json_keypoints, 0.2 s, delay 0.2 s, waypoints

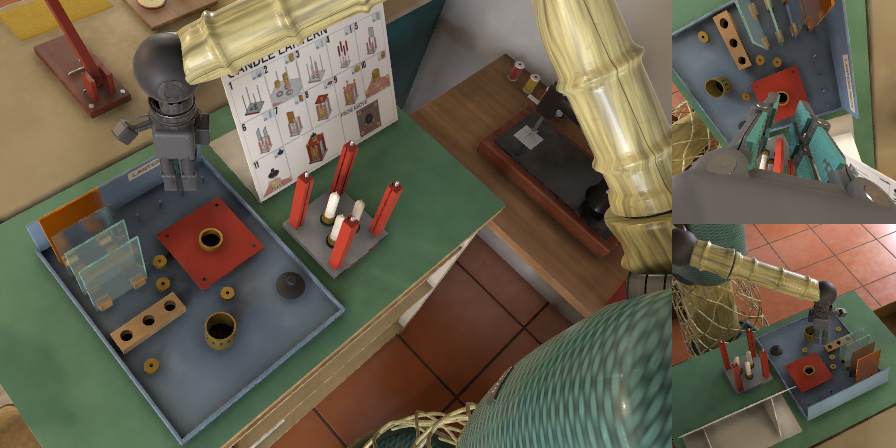R 784 20 257, -1 0 -100, 67 -74 -1, 24. Base. Camera 356 394 1056, 19 -50 -85, -79 -59 17
{"arm": {"points": [785.4, 20.6, 377.5, 769.1, 36.3, 257.6, 798.4, 3.8, 257.3]}, "base": [0.0, 0.0, 0.000]}

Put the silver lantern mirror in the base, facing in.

{"arm": {"points": [816.2, 62.7, 372.2, 799.5, 74.1, 252.3, 830.9, 51.3, 252.1]}, "base": [0.0, 0.1, 0.000]}
